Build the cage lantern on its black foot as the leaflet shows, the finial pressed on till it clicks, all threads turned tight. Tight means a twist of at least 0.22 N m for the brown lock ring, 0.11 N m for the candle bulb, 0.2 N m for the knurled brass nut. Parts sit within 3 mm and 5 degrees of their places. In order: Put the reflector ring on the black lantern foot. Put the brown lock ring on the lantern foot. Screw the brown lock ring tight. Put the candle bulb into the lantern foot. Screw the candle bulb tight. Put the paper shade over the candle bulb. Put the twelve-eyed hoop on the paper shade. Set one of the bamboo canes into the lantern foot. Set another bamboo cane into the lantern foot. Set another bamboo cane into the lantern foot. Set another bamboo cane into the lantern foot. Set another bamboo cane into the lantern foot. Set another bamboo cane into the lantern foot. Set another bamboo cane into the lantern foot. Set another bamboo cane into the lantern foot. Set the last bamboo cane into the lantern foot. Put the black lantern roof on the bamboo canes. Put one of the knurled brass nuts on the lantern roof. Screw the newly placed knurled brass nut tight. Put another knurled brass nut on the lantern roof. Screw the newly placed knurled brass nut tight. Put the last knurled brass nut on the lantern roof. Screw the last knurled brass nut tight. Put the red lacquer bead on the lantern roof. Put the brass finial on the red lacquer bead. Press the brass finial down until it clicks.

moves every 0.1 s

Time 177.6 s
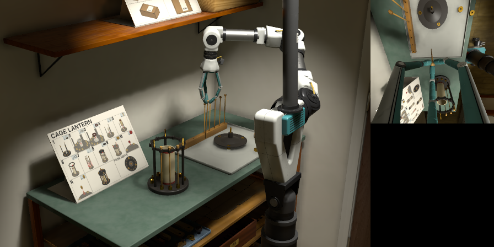C522 R526703809496600502529503404006t500491698i509505699m492505699e617636816

R482469433500500501500i484492493
R476467436
R470465440500500502500e465472480
R465463444e462471476
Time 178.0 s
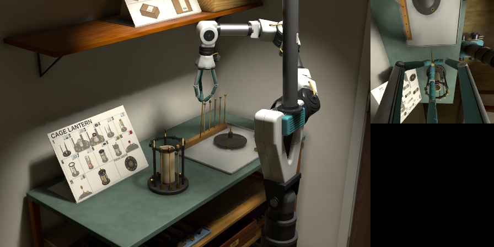C522 R518693788495600502529504404006t500491698i509505699m492505699e607627811

R461462447500501502500
R458462449500501502500
R457462450
R457462450501500502500
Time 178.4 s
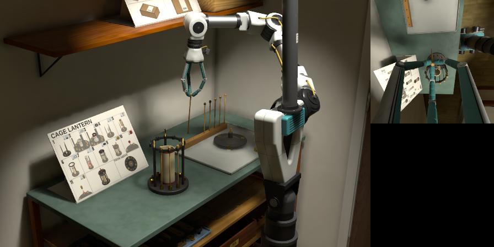C522 R506682774493600503528504404006t500491698i509505699m492505699e592617801

R457462450m517492492
R457462450501500502500e458481459
R457462450500500502500e459484456
R456464450500500503500
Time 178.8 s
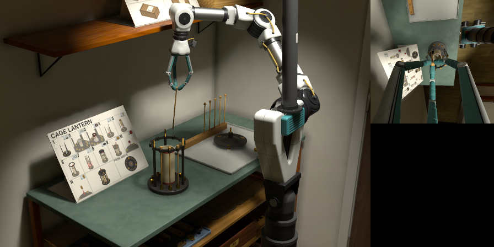C522 R490668756492600503528506404006t500491698i510505699m492505699e577611788

R456474449
R456487450501500502500
R464510459
R475528470
